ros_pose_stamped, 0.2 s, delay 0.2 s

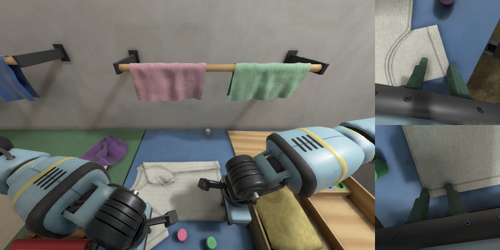R 363 -123 15, 1 1 -100, 100 -1 1, 30. L 289 118 15, 1 0 -100, -100 0 -1, 36. Base. Head 0 38. Camera 215 0 480, 79 0 -61, 0 -100 0
right_pose: {position: {x: 0.3631, y: -0.1233, z: 0.0155}, orientation: {x: -0.711, y: -0.703, z: -0.006, w: 0.001}}
right_gripper: {position: 0.0304}
left_pose: {position: {x: 0.2893, y: 0.1177, z: 0.0147}, orientation: {x: -0.708, y: 0.707, z: -0.006, w: 0.004}}
left_gripper: {position: 0.0363}
base: {forward: 0.0000, left: 0.0000, turn_left: 0.000}
head: {pan: 0.001, tilt: 0.661}

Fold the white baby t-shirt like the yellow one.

right_pose: {position: {x: 0.3649, y: -0.1233, z: 0.0135}, orientation: {x: -0.708, y: -0.706, z: -0.007, w: 0.000}}
right_gripper: {position: 0.0263}
left_pose: {position: {x: 0.2913, y: 0.1176, z: 0.0125}, orientation: {x: -0.707, y: 0.707, z: -0.005, w: 0.003}}
left_gripper: {position: 0.0313}
head: {pan: 0.001, tilt: 0.663}
